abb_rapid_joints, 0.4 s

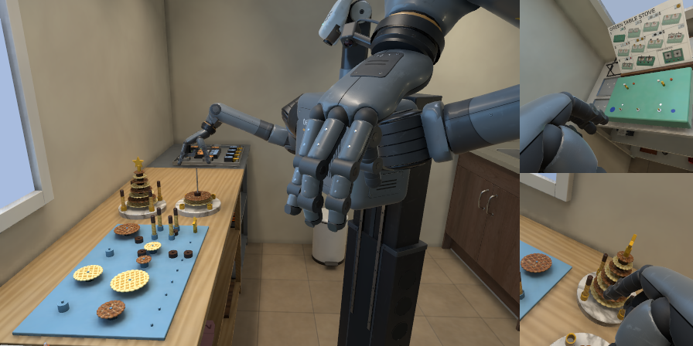R joints -35 49 56 104 82 -77 -1, 299 -654 210, 9 31 -95, 92 -38 -3, 70, tips 17 -13 122, 29 103 125, 6 44 75, -13 40 67. L joints 80 139 -62 114 -71 72 -160, 393 441 476, 0 0 -100, -94 -34 0, 96, tips 17 13 122, 29 -106 123, 6 -107 125, -18 -107 121. Torso joints 740. Base. Camera 599 706 596, -38 -87 -30, -92 40 1
T_ROB_R: MoveAbsJ [-35.4,48.9,55.9,103.6,82.3,-76.9,-0.6], vmax, fine, tool0;
T_ROB_R: g_MoveTo 69.5;
T_ROB_R: Set_thumb [16.8,-12.7,121.7];
T_ROB_R: Set_index [28.7,102.8,124.6];
T_ROB_R: Set_middle [5.6,43.8,74.7];
T_ROB_R: Set_ring [-13.1,40.1,66.5];
T_ROB_L: MoveAbsJ [80.2,139.3,-61.7,113.8,-71.4,71.7,-160.0], vmax, fine, tool0;
T_ROB_L: g_MoveTo 96.0;
T_ROB_L: Set_thumb [16.9,12.6,122.0];
T_ROB_L: Set_index [29.1,-106.0,123.5];
T_ROB_L: Set_middle [5.6,-106.9,124.6];
T_ROB_L: Set_ring [-18.0,-107.0,121.0];
Set_torso [739.7];
Set_base [0.0,0.0,0.0];

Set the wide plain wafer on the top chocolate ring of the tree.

T_ROB_R: MoveAbsJ [-35.2,46.0,47.4,117.8,73.7,-71.6,13.4], vmax, fine, tool0;
T_ROB_R: g_MoveTo 69.7;
T_ROB_R: Set_thumb [17.0,-12.9,121.7];
T_ROB_R: Set_index [28.7,105.0,123.8];
T_ROB_R: Set_middle [5.6,43.8,74.5];
T_ROB_R: Set_ring [-13.2,40.2,66.3];
T_ROB_L: MoveAbsJ [80.2,139.4,-61.8,113.9,-71.4,71.6,-160.0], vmax, fine, tool0;
Set_base [-0.1,0.0,0.0];
